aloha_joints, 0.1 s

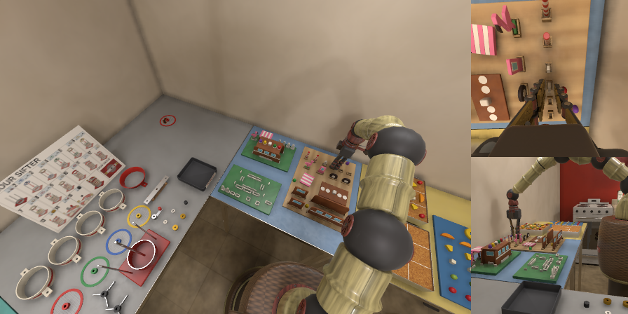R joints 17 50 18 61 1 50 -92, 742 -210 51, -1 1 -100, 97 -25 -1, 20. Torso joints 273. Base. Camera 53 204 935, 57 12 -81, 21 -98 0
[0.291, 0.878, 0.322, 1.073, 0.010, 0.871, -1.612, 0.15, 0.273, 0.000, 0.000, 0.000]

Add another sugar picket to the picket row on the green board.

[0.292, 0.880, 0.322, 1.072, 0.010, 0.873, -1.605, 0.05, 0.273, 0.000, 0.000, 0.000]
